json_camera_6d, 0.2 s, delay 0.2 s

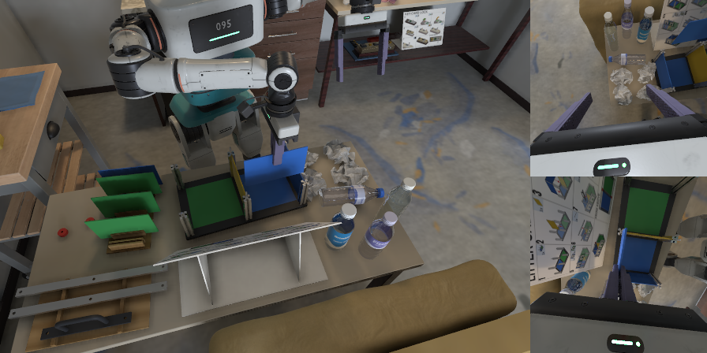R 30 -48 783, -1 62 78, -31 -75 59, 3. L 292 -314 895, 12 89 45, -96 22 -17, 128. Base. Camera 1616, 1 -62 -79
{"right": {"position": [0.030, -0.048, 0.783], "rotation": [-0.952, 0.232, -0.201, -0.306, -0.748, 0.588], "gripper": 0.003}, "left": {"position": [0.292, -0.314, 0.895], "rotation": [0.250, 0.413, -0.876, -0.961, 0.215, -0.173], "gripper": 0.128}, "base": [0.000, 0.000, 0.000]}

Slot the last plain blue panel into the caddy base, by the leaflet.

{"right": {"position": [0.036, -0.037, 0.793], "rotation": [-0.950, 0.241, -0.200, -0.313, -0.744, 0.590], "gripper": 0.000}, "left": {"position": [0.292, -0.314, 0.895], "rotation": [0.250, 0.412, -0.876, -0.961, 0.214, -0.174], "gripper": 0.128}, "base": [0.000, 0.000, 0.000]}
